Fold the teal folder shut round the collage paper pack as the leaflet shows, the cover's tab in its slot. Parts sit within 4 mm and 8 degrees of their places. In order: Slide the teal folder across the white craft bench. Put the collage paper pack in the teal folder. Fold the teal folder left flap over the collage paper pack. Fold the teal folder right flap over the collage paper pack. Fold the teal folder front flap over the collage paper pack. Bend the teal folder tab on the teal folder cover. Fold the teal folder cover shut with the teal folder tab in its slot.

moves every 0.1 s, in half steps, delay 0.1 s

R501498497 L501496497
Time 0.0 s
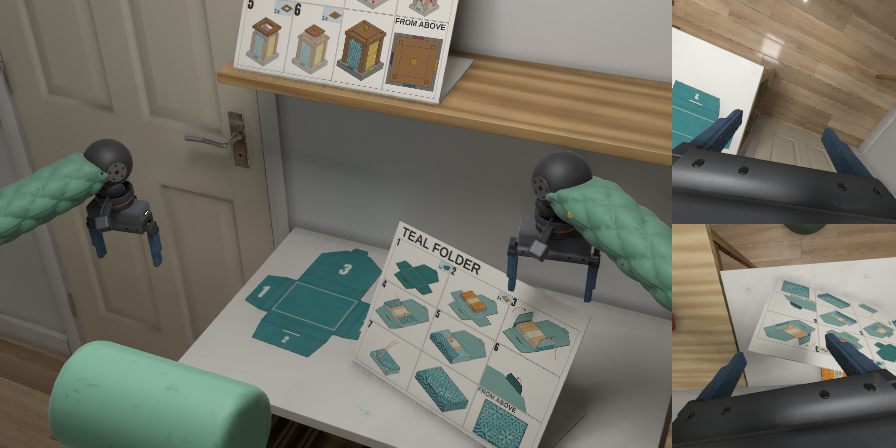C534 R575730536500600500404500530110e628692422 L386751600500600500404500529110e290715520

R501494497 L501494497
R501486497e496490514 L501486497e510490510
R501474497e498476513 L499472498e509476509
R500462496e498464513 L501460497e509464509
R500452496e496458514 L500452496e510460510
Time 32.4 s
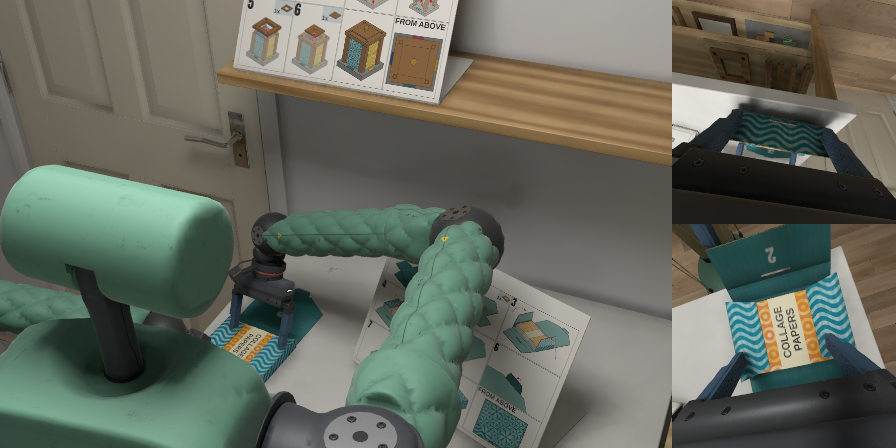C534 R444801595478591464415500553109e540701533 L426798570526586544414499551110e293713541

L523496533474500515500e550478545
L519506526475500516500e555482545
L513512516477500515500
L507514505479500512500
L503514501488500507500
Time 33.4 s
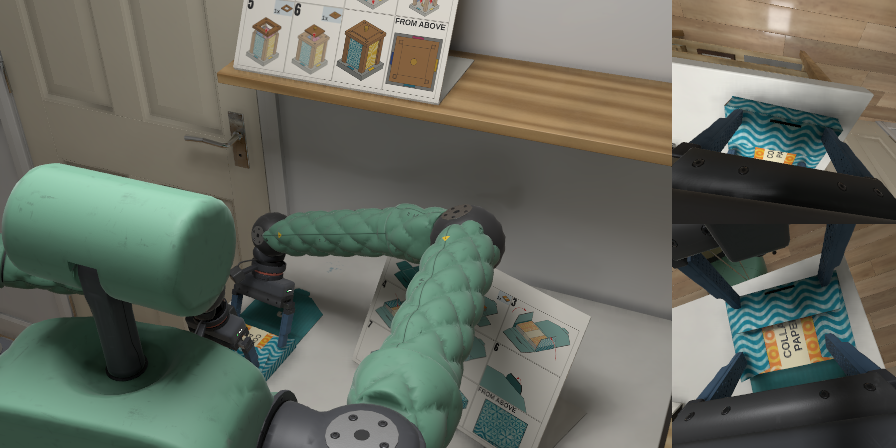C534 R444801595478591464415500553109e540701533 L431800579511598519414500552110e307708553

hold
R504486503
R511468515503500498460
R525470541514500492460
R536490560523500487460
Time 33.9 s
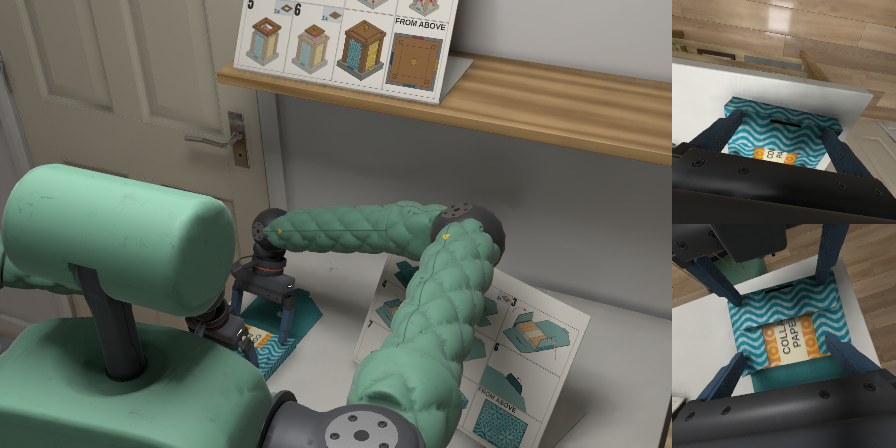C534 R445798597479591465415500553110e541699533 L431800579511598519414500552110e307708553

R539502570528500484460e470482512
R539506570527498483460e462486514
R540506572529500482460e462490514
R541506569529500482460e466492510
R542506571529500482460e461500512
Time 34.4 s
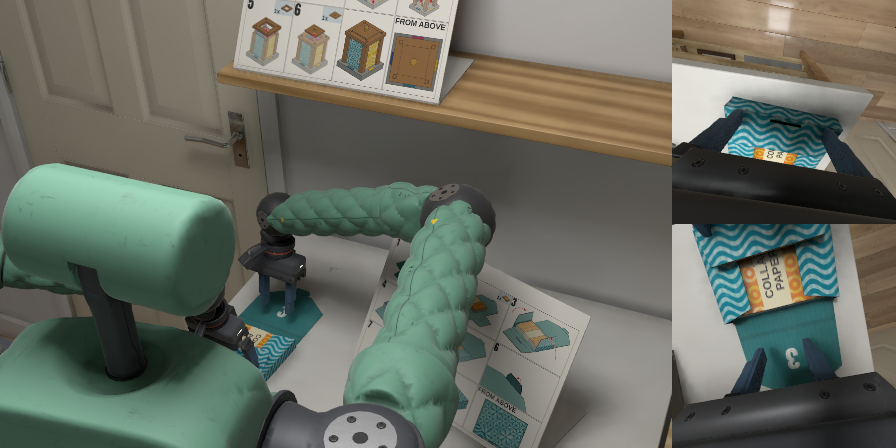C534 R454798616492599487415500552040e536691535 L431800579511598519414500552110e307708553

R540506572530500483500e461504512
R542510571530500483500e462508510
R540512572529500482500
R536518560522500486500
R528526542516500491500
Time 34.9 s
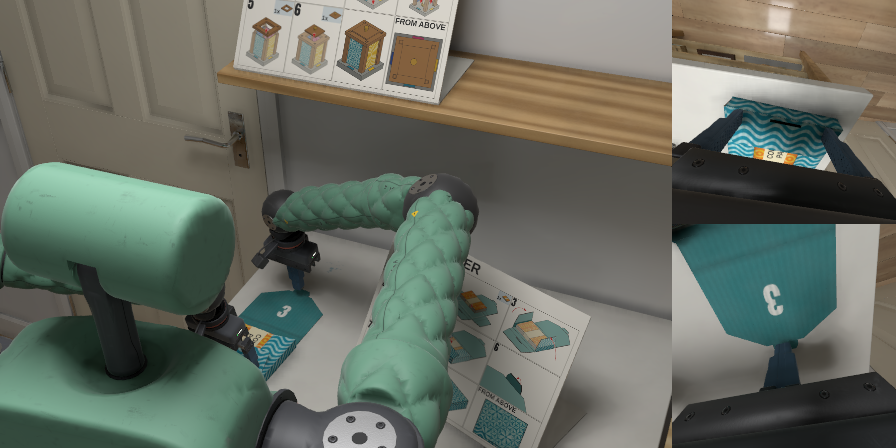C534 R465801636508599513415500552000e529688538 L431800579511598519414500552110e307708553

R515522519510500494500
R503518496
R494510485
R492500482
R493498483
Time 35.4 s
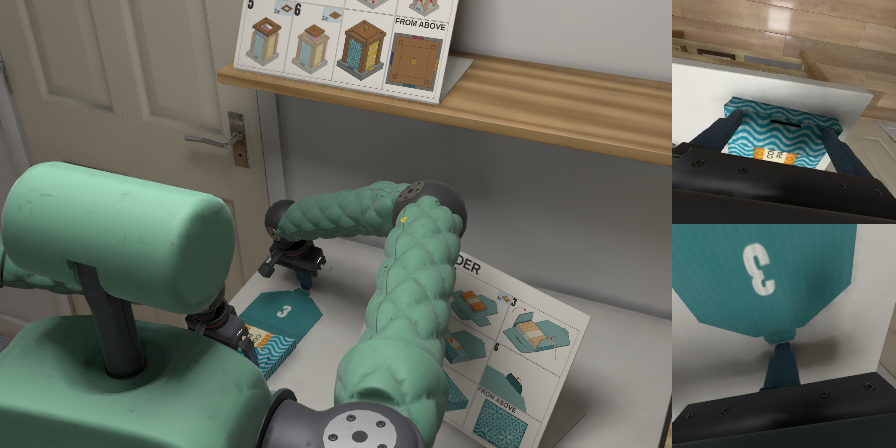C534 R468807641513597521415500552000e526692538 L431800579511598519414500552110e307708553

R494496490
R494494490495500503500
R494490490490498508500
R494490490482500512500
R493492488475500516500
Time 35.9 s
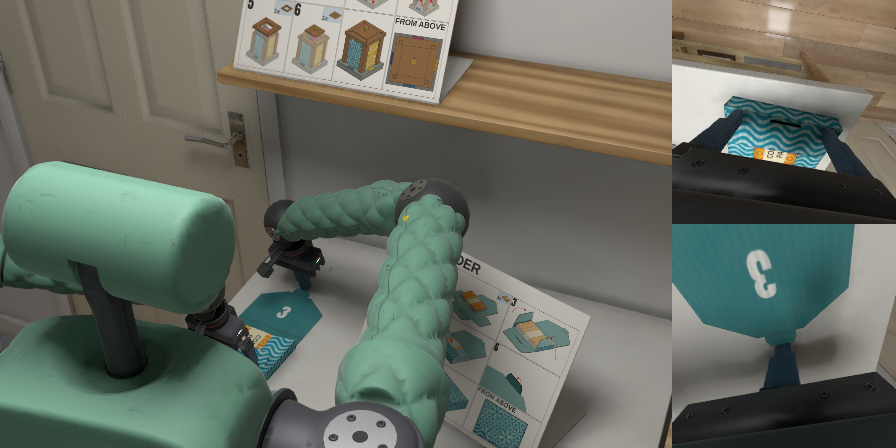C534 R468806640511598519414500552000e527691538 L431800579511598518414500552110e307708553

R494494490471500518500
R498494492473500517500
R495496487480500513500
R493496483490500506500 L499510498
R491500480500500500500
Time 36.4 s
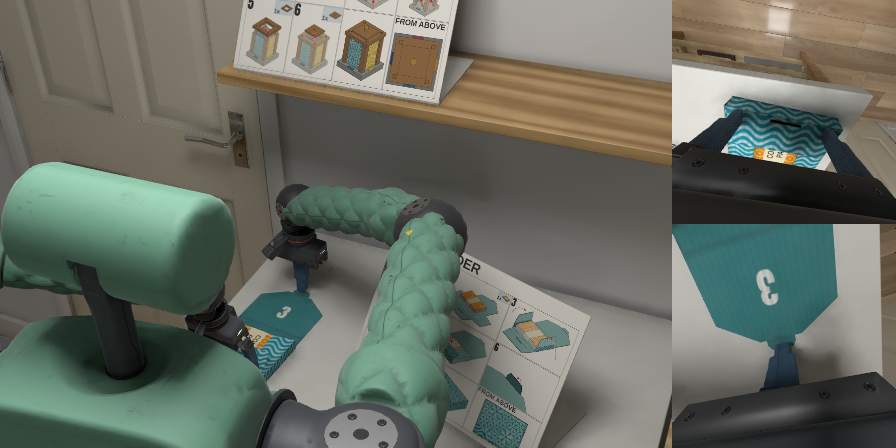C534 R466805637497600496414500552000e526700537 L431800579511598518414500552110e307708553

R489504476507500496500
R492508482509500495500
R494508490
R500506496502500499500
R502498499502500499500
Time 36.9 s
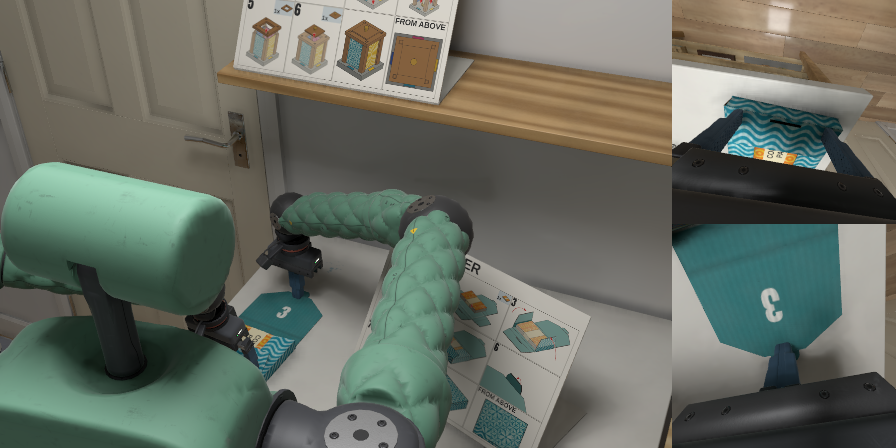C534 R463807633499600499414500552000e528698537 L431800579511598518414500552110e307708553

R504482503
R508466507
R514466517
R518482524
R512508518
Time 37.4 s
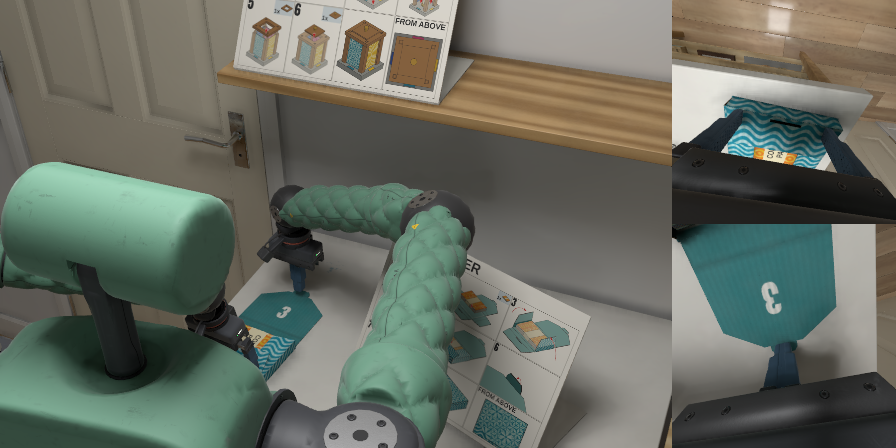C534 R465802635500600500414500552000e529696537 L431800579511598518414500552110e307708553

R508526510
R504520503
hold
hold
hold
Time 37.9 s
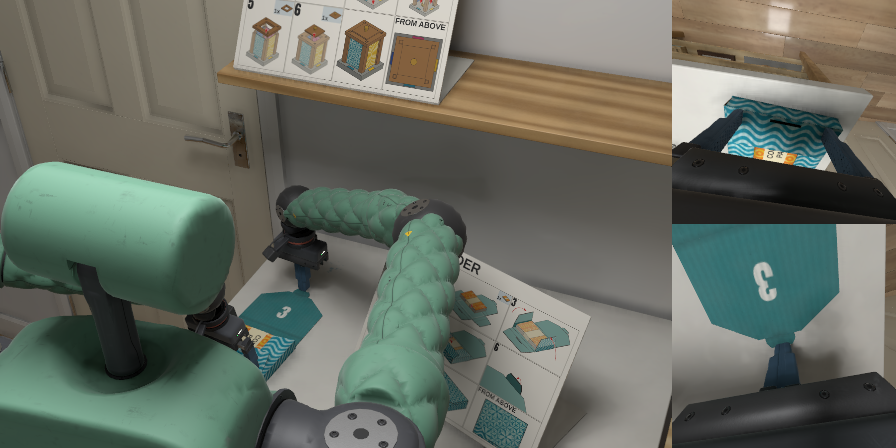C534 R467806639500600500414500552000e526700537 L431800579511598518414500552110e307708553

hold
R506496503512500493500
R509496509523500485500e485482506
R510494510527500483500e482478508
R508494510525500484500e480480504
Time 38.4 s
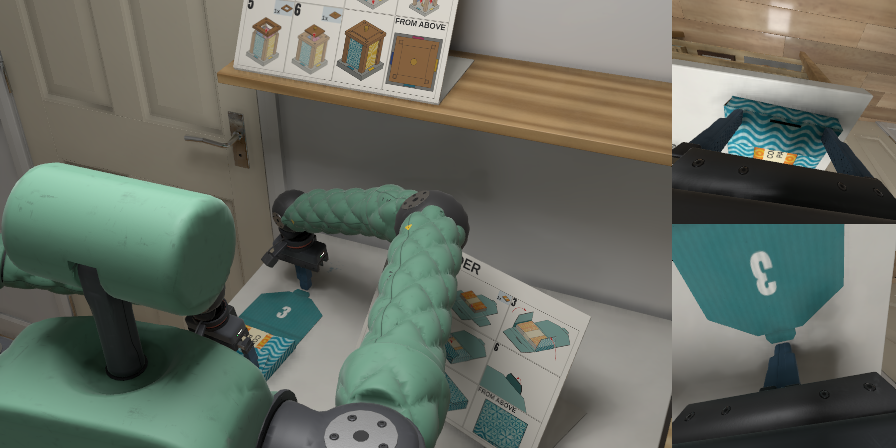C534 R468806640507599511414500552000e527696538 L431800579511598518414500552110e307708553

R505502502516500491500
R498512492
R495510487
R492504482
R492502482
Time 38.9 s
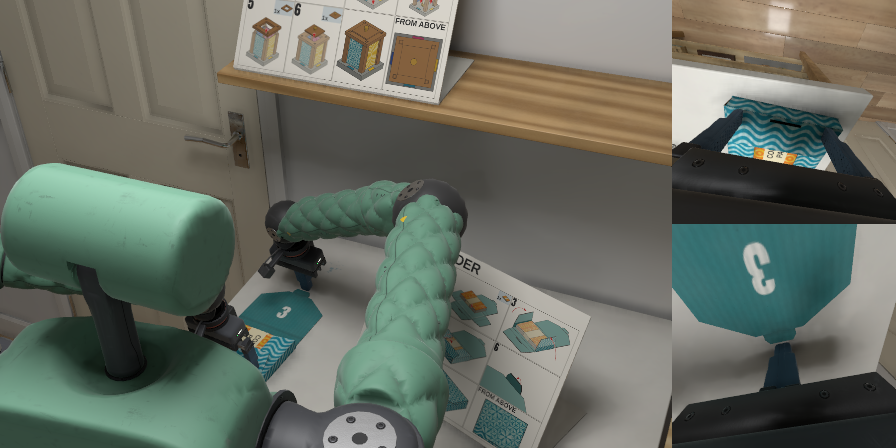C534 R468807640512597521415500552000e526691538 L431800579511598518414500552110e307708553

R494500485
R493496488495500503500
R493494488490500506500
R492492486481500511500
R492492486475500516500
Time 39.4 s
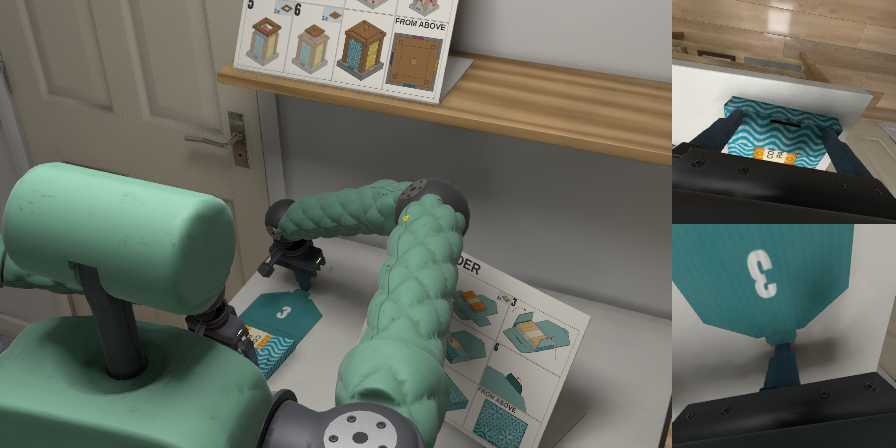C534 R468806639511598517415500552000e527691538 L431800579511598518415500552110e307708553

R491494484471500518500
R499494489473500517500
R496494489480500513500
R493498483488500507500
R488500479500500500500
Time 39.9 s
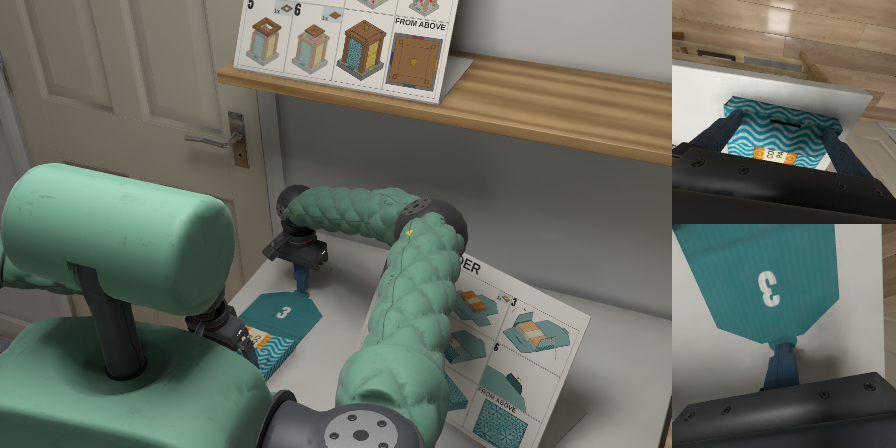C534 R466805636497600495415500552000e527699537 L431800579511598518415500552110e307708553

R488504479509500495500
R493506483507500496500
R496510489505500497500
hold
R500500496
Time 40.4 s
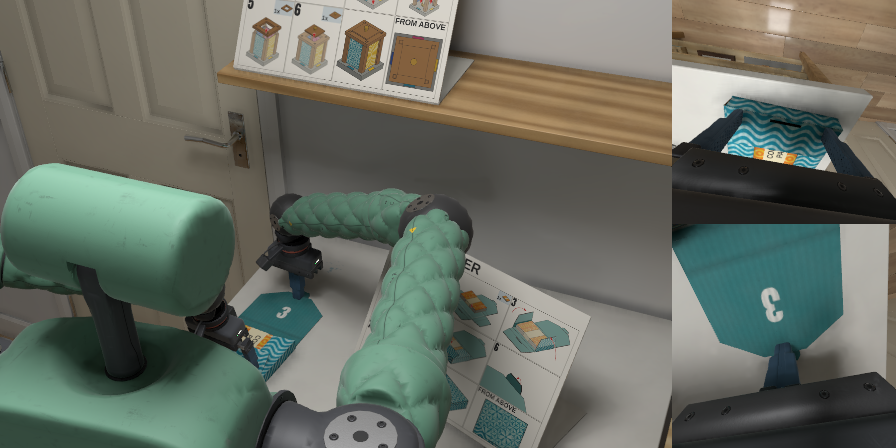C534 R464807633500600500415500552000e528697537 L431800579511598518415500552110e307708553

R502486499
R506470506
R514468517
R518482524
R515506519
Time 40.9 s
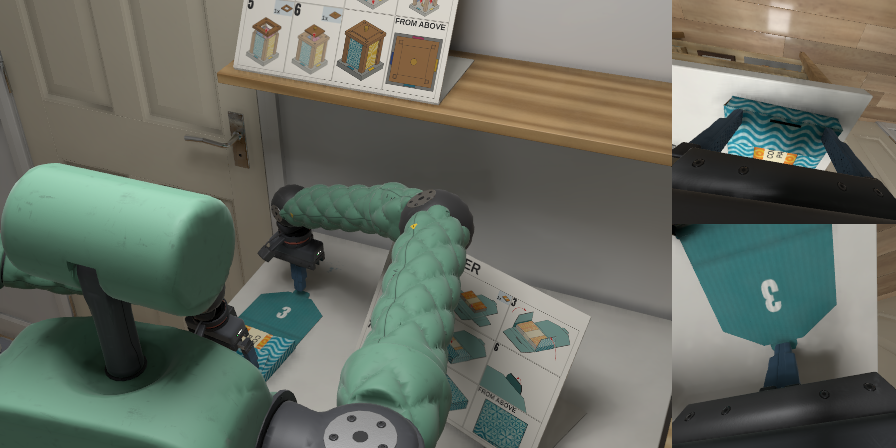C534 R465803636500600500415500552000e529696537 L431800579511598518415500552110e307708553

R508524510
R504520503
R502504499
hold
hold
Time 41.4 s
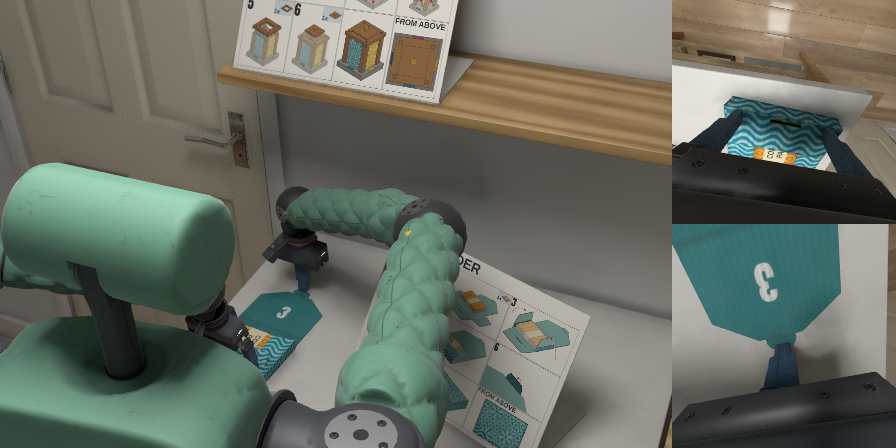C534 R467806638500600500415500552000e526699537 L431800579511598518414500552110e307708553

R505496504512500493500
R508496510523500485500
R509494511529498482500e482478508
R508496510526498485500e479480507
R506502503516500491500
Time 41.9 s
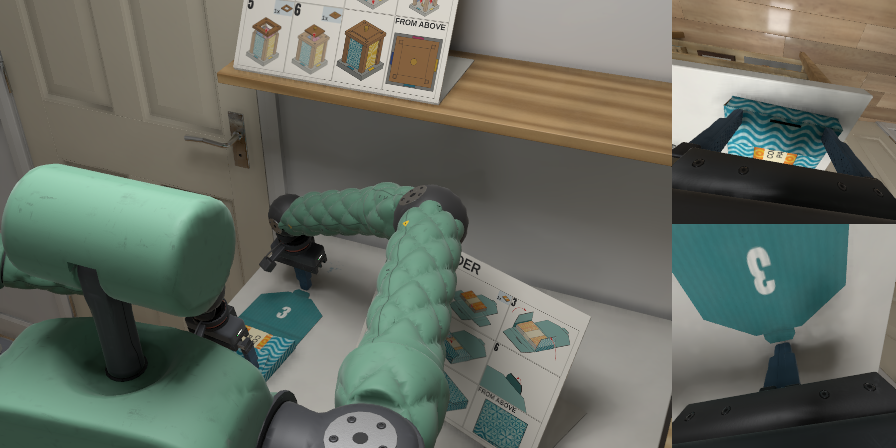C534 R468806641510598516414500551000e526694538 L431800579511598518414500552110e307708553

R502508495
R495506487
R493504483
R494504485500500500500
R496504489
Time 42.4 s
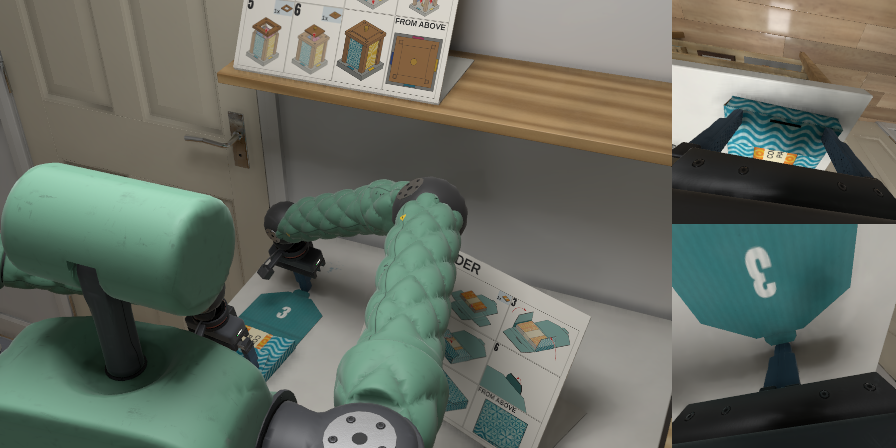C534 R468807640513597521414500552000e526690538 L431800579511598518414500552110e307708553

hold
hold
R494502490
R494500490
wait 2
R494498490495500503500
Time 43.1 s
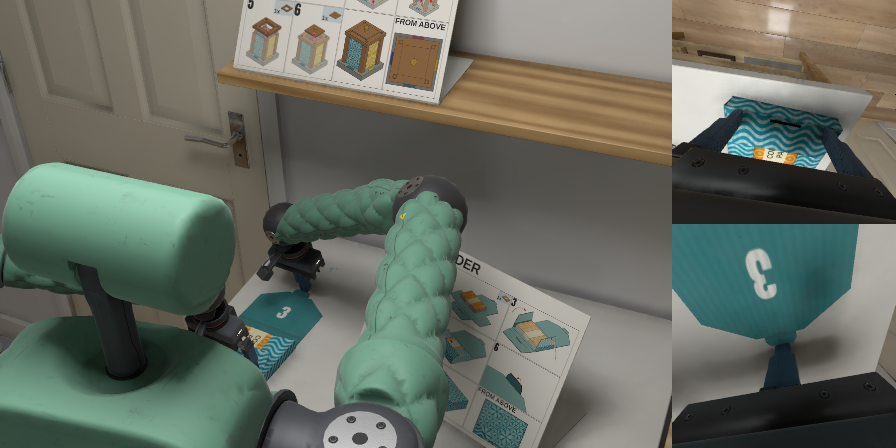C534 R468807640513597522414500552000e526689538 L431800579511598518414500552110e307708553

R494496490490500506500
R494494490490500506500
R494494490490500508500
hold
hold
